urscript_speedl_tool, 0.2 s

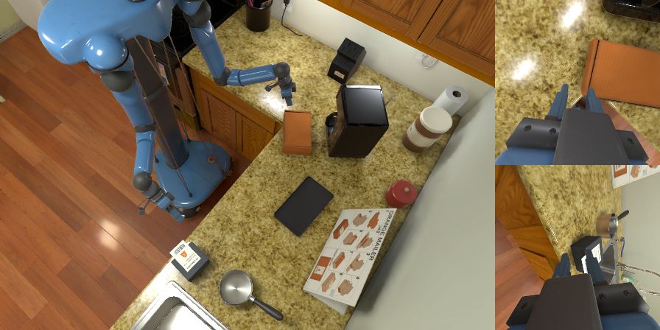R -270 1330 401, 60 64 -49, 45 -77 -45, 32. L 244 1332 1037, 29 96 -2, -7 0 -100, 36. Base. Camera 1458, 2 90 44, 100 -2 0

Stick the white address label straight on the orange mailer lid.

speedl(in_tool([-0.217, 0.032, 0.021, -0.36, -0.17, -0.02]), a=5) # right
rq_move(169) # right
speedl(in_tool([0.000, 0.000, 0.000, 0.00, 0.00, 0.00]), a=5) # left
rq_move(158) # left
set_base([0.000, 0.000, 0.00])
